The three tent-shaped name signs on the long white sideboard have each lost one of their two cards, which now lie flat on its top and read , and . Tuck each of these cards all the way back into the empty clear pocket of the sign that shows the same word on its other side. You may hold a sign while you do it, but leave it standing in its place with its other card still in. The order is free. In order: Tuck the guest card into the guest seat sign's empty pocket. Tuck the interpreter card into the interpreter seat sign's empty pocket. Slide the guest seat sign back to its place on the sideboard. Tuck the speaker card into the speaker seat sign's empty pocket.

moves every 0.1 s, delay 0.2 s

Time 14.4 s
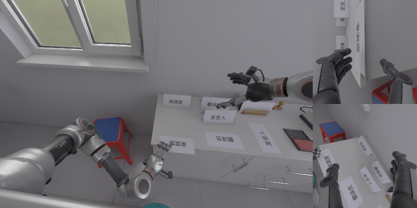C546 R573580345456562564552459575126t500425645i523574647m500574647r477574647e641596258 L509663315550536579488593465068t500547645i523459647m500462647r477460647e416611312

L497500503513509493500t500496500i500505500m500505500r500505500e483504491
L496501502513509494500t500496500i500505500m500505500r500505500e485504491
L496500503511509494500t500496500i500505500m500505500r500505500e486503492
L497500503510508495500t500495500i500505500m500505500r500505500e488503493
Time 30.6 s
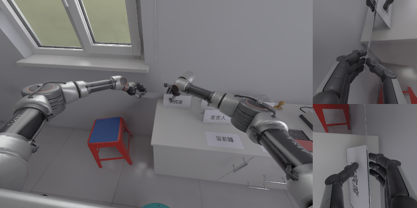C546 R523644410471587539508461592023t500475645i523516647m500516646r477516646e581582313 L472643417567564539505548412000t500509645i523497646m500496646r477495647e398574323

L501501501500500499500
hold
hold
hold
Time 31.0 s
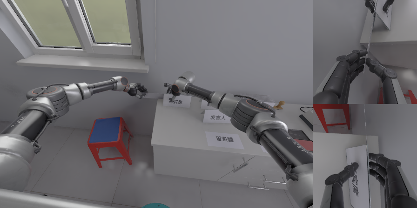C546 R523644410471587539508461592023t500475645i523516647m500516646r477516646e580582313 L474645418569562538506548412000t500510645i523497646m500496646r477495647e399577323

hold
L506500499t500490496i500508496r500507497
L512500499
L517500499
L520501498
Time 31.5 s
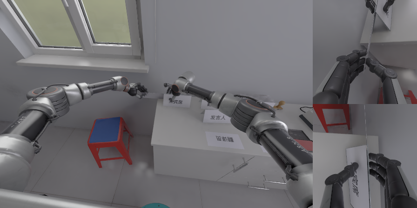C546 R523644410471587539508461592023t500475645i523516647m500516646r477516646e580582313 L475644417569562538506548412000t500510645i523497646m500496646r477495647e400577324

L523501498
L525501498e515494506
L525501497
L525500497
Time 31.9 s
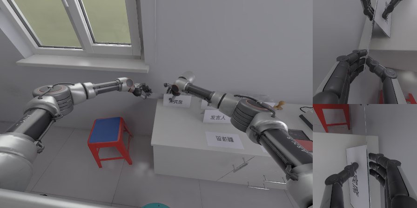C546 R523644410471587539508461592023t500475645i523516647m500516646r477516646e580582313 L483645417569562538506548412000t500510645i523497646m500497646r477496647e404576325

L524501498
L523501498
L519501498
L514501499
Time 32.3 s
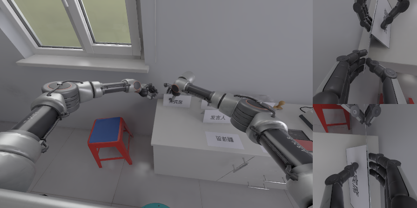C546 R523644410471587539508461592023t500475645i523516646m500516646r477516646e580582313 L494645416569562538506548412000t500510645i523497646m500497646r477496647e411574328

L508501500
hold
hold
hold
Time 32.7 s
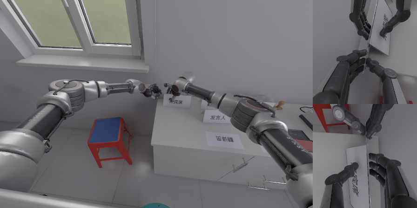C546 R523644411471587539508461592023t500475645i523516647m500516646r477516646e580582313 L500645415569562538506548412000t500510645i523497646m500497646r477496647e415574329

Lt500495498i500504498m500504498r500503498
Lt500499500i500501500m500501500r500501500
Lt500501500i500499500m500499500r500499500
Lt500502500i500498500m500498500r500498500
Lt500502500i500498500m500498500r500498500
Lt500503500i500497500m500497500r500497500
Lt500507500i500491500m500491500r500491500
Ri500491496 Lt500505500i500491500r500492499
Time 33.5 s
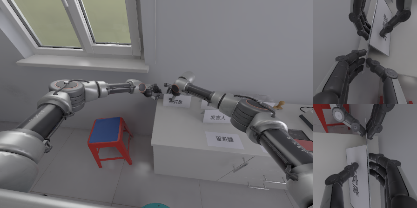C546 R523644410471587539508461592023t500475645i523516646m500516646r477516646e580582313 L500645415569562538506548412000t500512645i523495647m500494647r477493647e415574329

Lt500503500
hold
L499500500r500499500
L498500500
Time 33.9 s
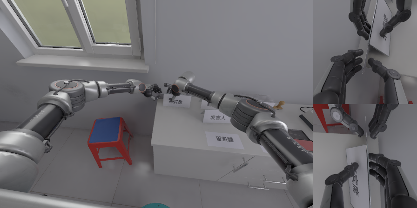C546 R523644410471587539508461592023t500475645i523516646m500516646r477516646e580582313 L500645415569562538506548412013t500517645i523487646m500486647r477486647e415574329

L492500501
L482501502
L474501503e484502496
L470502503
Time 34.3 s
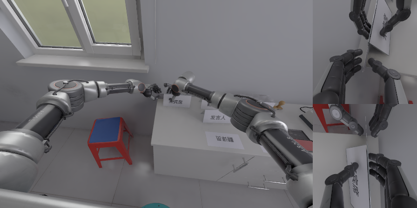C546 R523644410471587539508461592023t500475645i523516646m500516646r477516646e580582313 L498645415569562538506548412014t500517645i523485647m500485647r477485646e414574329

L473505501
L481513498
L492517496
L501517495
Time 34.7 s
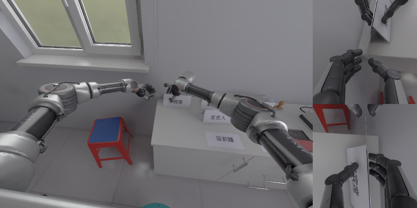C546 R523644410471587539508461592023t500475645i523516646m500516646r477516646e580582313 L487646416569562538506548412014t500517645i523485647m500485647r477485646e406576326

L510512496
L517507497
L521502498
L524500498e516493506
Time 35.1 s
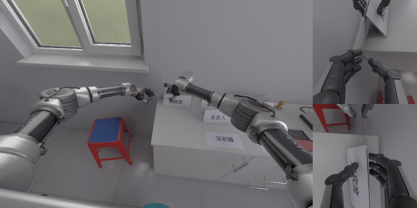C546 R523644410471587539508461592023t500475645i523516646m500516646r477516646e580582313 L487652414569562538506548412014t500517645i523485647m500485647r477485646e407580325

L523500497e516492507
L523500498e516494505
L519500498
L514500499
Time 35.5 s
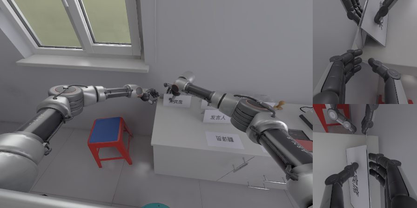C546 R523644410471587539508461592023t500475645i523516646m500516646r477516646e580582313 L496652413569562538506548412014t500517645i523486646m500485647r477485646e413578328

L510500499
L507500500
L504500500i500499500
R499501500501500500500
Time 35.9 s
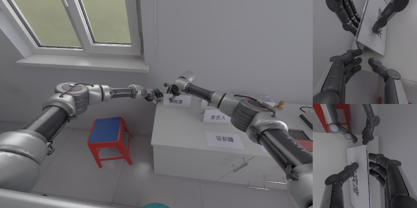C546 R523644410471587539508461592023t500475645i523516646m500516646r477516646e580582313 L503652413569562538506548412014t500517645i523486646m500485647r477485646e418577329

hold
Li500498501
hold
L500499500t500505500i500491501m500494500r500495500
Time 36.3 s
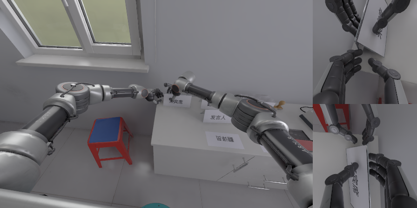C546 R523644410472587540508461592023t500475645i523516646m500516646r477516646e581582313 L503652413569562538506548412014t500517645i523486646m500485647r477485646e418577329

L495497500t500511500i500483501m500489500r500489500
L490491501t500516500i500476501m500484500r500484500
L485484502t500518500i500477500m500482500r500482500
L485476502t500519500i500483500m500482500r500482500
L487467502t500519500i500486500m500482500r500482500e483473500
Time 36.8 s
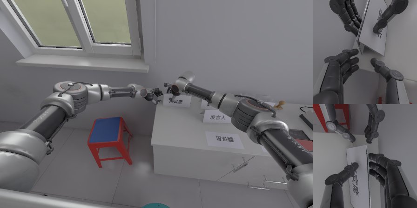C546 R523644410471587540508461592023t500475645i523516646m500516646r477516646e581582313 L501650413569562538506548412033t500526645i523472647m500475647r477475647e416575329

R500501499 L490463501t500520500i500486500m500481500r500481500
R500501497 L491462501t500518500i500487500m500484500r500484500
R500501493 L492466500t500512499
R499502489 L494473500
